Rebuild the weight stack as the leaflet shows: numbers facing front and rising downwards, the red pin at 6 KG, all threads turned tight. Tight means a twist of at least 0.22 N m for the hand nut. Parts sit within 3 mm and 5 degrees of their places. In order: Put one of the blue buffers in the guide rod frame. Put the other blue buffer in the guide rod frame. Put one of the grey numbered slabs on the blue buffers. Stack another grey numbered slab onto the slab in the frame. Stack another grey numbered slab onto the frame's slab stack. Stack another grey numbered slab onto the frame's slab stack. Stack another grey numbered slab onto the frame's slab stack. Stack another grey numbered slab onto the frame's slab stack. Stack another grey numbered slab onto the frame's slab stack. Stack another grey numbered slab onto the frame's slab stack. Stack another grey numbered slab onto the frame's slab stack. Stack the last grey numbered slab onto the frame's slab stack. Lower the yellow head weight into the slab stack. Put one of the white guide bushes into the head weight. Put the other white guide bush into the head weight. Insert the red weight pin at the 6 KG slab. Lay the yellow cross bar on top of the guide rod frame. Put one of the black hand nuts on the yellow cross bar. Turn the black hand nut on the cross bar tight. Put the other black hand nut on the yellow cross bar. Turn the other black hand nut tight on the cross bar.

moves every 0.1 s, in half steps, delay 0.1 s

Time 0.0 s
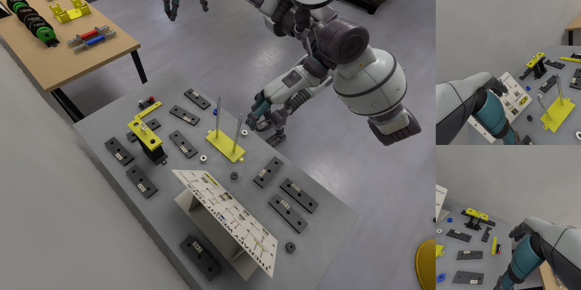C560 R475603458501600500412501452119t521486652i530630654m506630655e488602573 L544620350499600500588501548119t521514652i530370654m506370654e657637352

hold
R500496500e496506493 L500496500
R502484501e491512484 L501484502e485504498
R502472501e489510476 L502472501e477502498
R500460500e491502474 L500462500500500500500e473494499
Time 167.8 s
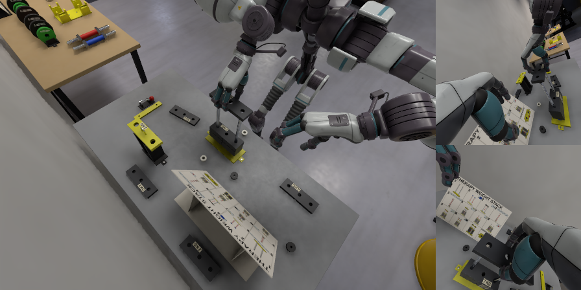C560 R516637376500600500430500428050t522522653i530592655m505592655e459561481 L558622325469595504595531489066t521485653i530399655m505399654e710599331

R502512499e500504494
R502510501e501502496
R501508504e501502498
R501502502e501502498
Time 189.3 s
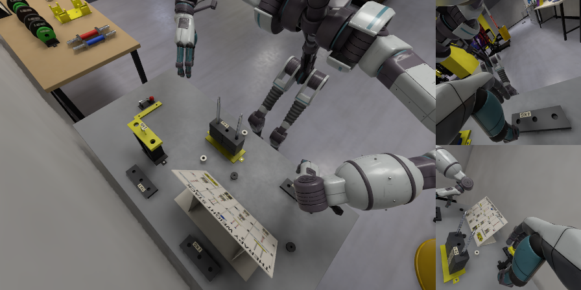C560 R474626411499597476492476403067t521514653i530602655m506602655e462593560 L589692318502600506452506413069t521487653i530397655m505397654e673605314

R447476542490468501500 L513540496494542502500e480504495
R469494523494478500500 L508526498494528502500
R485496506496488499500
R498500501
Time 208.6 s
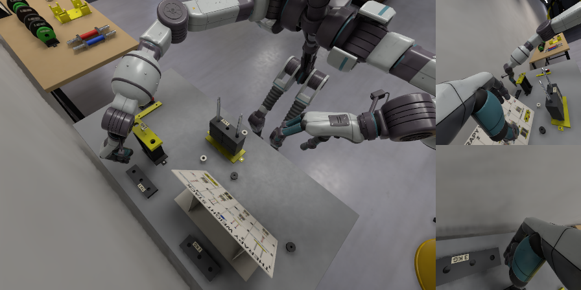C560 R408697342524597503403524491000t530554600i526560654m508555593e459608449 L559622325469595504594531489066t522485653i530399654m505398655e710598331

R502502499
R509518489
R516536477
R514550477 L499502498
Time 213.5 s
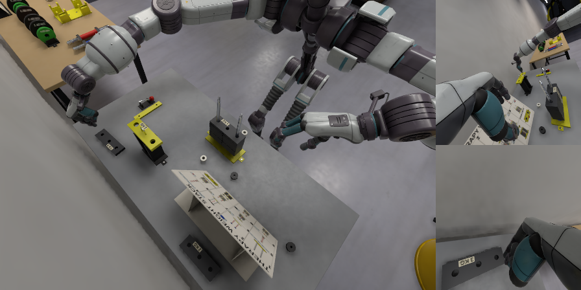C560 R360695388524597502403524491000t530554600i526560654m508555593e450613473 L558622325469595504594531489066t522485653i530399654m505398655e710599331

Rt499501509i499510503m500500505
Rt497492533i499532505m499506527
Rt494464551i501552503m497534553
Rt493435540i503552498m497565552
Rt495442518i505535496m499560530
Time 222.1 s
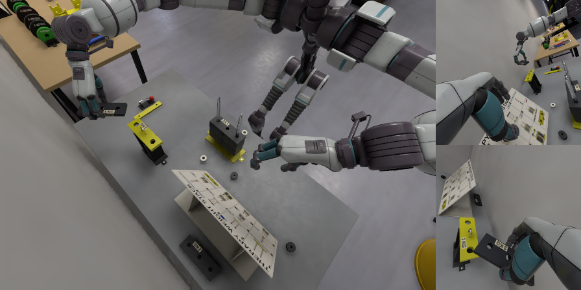C560 R398645373498600499510499401050t520522653i529591654m506592655e447602498 L541622307469595504595531490066t522485653i530399654m505398655e692591322

R615444482503432497500e504490462
R619444479503432497500e507488459
R624454482503432497500e507488450
R627460479501430498500e508488446 Le502492501
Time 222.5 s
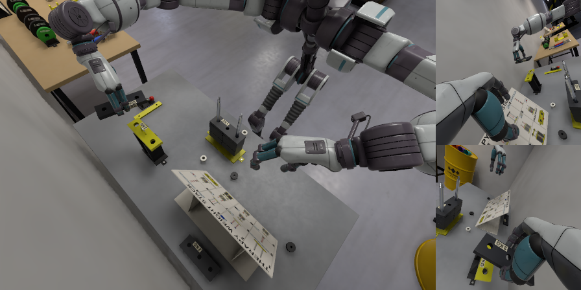C560 R422634369499600499556500417050t520522653i529591654m506592655e447599491 L541622307469595504595531490066t522485653i530399654m505398655e692591322

R628472481504428499500e511490437
R628478481504428499500e512496432 Le502506499
R627476479501428498500e515492427
R626490481504428499500e518500424
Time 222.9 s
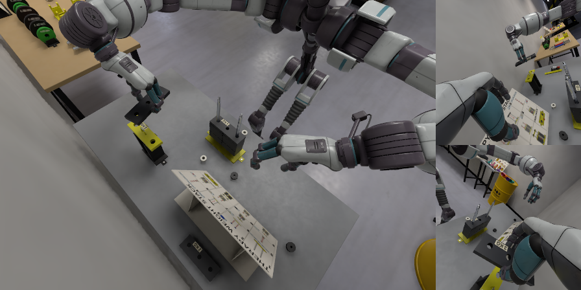C560 R449628365499600498590500457050t520522653i529591654m506592655e449597480 L541622307469595504595531490066t522485653i530399654m505398655e692590322

R625486479504428499500e523498421
R622490482504428499500e527496418
R616494484504428499500e530498421
R608496484502430499500e533498416
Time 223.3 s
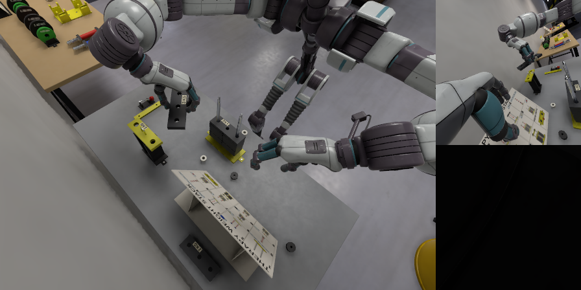C560 R474627361500600499600501509050t520522653i529591654m506592655e453597465 L541622307469595504595531490066t522485653i530399654m505398655e692590322

R600500485502430499500e536490421
R582500487502432501500e538462435
R564502490502438501500e537442448
R538500495502452499500e530444465
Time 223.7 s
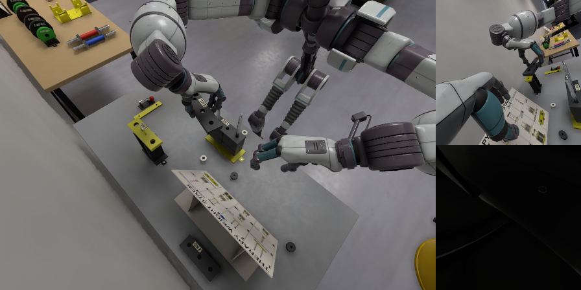C560 R493628358500600499583501556050t520522653i529591654m506592655e460593449 L541622307469595504595531490066t522485653i530399654m505398655e692590322

R518498499502468499500e521458479
R505494503500484500500e512472492 Le501490502
Le498504499
hold
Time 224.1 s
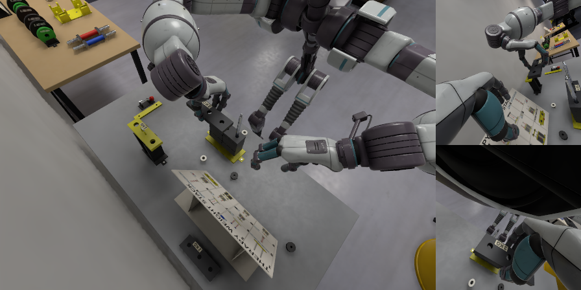C560 R497629358500600499569500572050t520522653i529591654m506592655e465584444 L541622307469595504595531490066t522485653i530399654m505398655e692589322

hold
B499500500
B490500500
Rt505537490 B476500500
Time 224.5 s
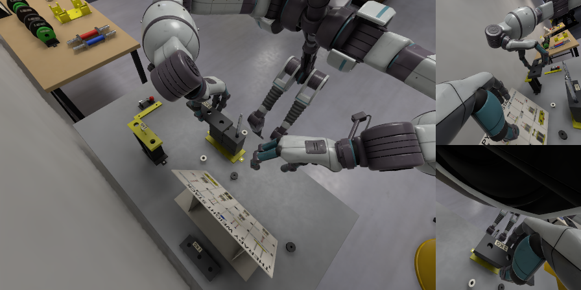C560 R497630358500600499569500572050t520522653i529591654m506592655e465584444 L541622307470595504595531490066t522485653i530399654m505398655e692591322

B461500500
B453500500
B455500500
R505488505 B467500500
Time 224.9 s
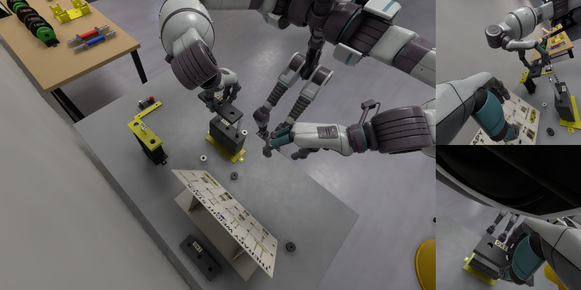C560 R509629371500600499569500572050t521521653i529591654m506592655e475584454 L553622320469595504595531490066t522485653i530399654m505398655e701591332

B484500500
hold
hold
hold
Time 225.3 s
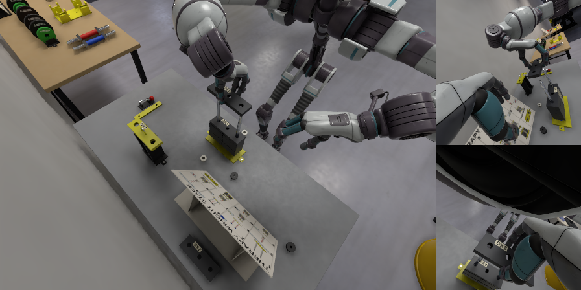C560 R513629375500600499569501572050t521521653i529591654m506592655e482584461 L557622324469595504595531490066t522485653i530399654m505398655e709591339

hold
hold
hold
hold
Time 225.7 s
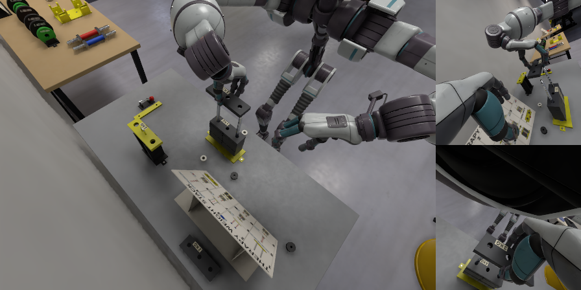C560 R514629375500600499569501572050t521522653i529591654m506592655e481584460 L557622324469595504594531490066t522485653i530399654m505398655e708591338

hold
hold
R507502504
R517510510499500498500t502537490
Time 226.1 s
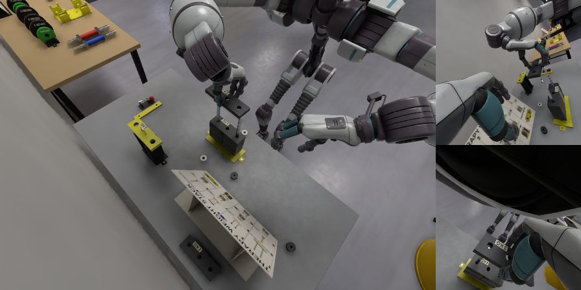C560 R513630374500600499570500572050t521521653i529591654m506591655e481584461 L556622323469595504595531490066t522485653i530399654m505398655e708591338

R517516510
R512516505501500498500
R505508503501500498500
R502498501
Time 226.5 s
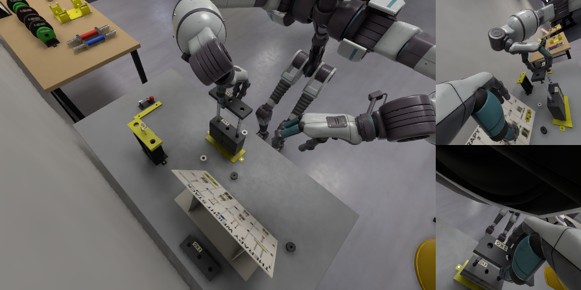C560 R516634376502600500569499572050t521522653i529591654m506592655e480587461 L557622324469595504595531490066t522485653i530399654m505398655e708591339

hold
hold
hold
hold
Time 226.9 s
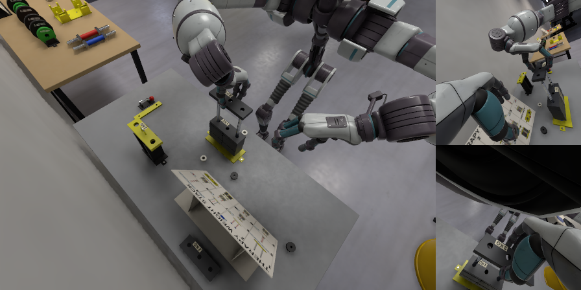C560 R516634376502600500569499572050t521521653i529591654m506592655e480588461 L557622324469595504595531490066t522485653i530399654m505398655e708591339

hold
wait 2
R501494502
hold
hold
